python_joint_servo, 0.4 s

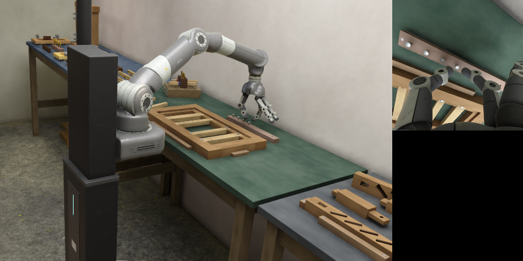R joints -23 57 -28 55 -1 85 42, 773 121 971, 1 -2 -100, 39 -92 2, 18, tips 0 -22 176, 30 123 159, 0 19 178, -30 125 157. Torso joints 771. Base. Camera -623 -1294 1584, 57 75 -34, 81 -58 9
arm.servo_j([-0.394, 1.003, -0.480, 0.966, -0.023, 1.483, 0.724])
arm.gripper.move(0.018)
arm.move_thumb(0.000, -0.022, 0.176)
arm.move_index(0.030, 0.123, 0.159)
arm.move_middle(0.000, 0.019, 0.178)
arm.move_ring(-0.030, 0.125, 0.157)
torso.move(0.771)
base.move(0.000, 0.000, 0.000)

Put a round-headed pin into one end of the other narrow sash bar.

arm.servo_j([-0.394, 1.012, -0.477, 0.973, -0.013, 1.462, 0.731])
arm.move_index(0.030, 0.125, 0.157)
arm.move_ring(-0.030, 0.124, 0.157)
